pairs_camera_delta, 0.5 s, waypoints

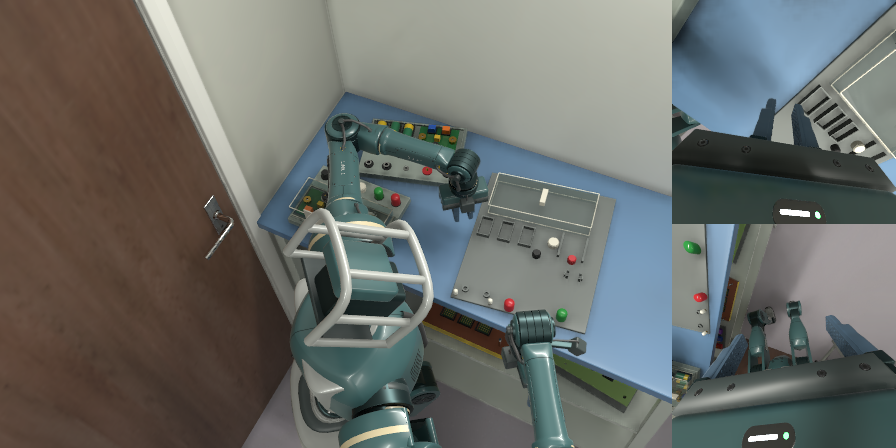R 366 289 1397, 15 53 84, 15 82 -55, 110. L 320 -23 1805, 14 53 84, 98 -21 -4, 24. Base. Camera 2477, -15 -53 -84

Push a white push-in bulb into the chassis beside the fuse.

R: position x=+0 y=+0 z=+0 | L: position x=+40 y=+162 z=-101 rotation rx=+0.8 ry=+3.4 rz=+5.2 | base forward=+0 left=+0 turn_left=+0.0
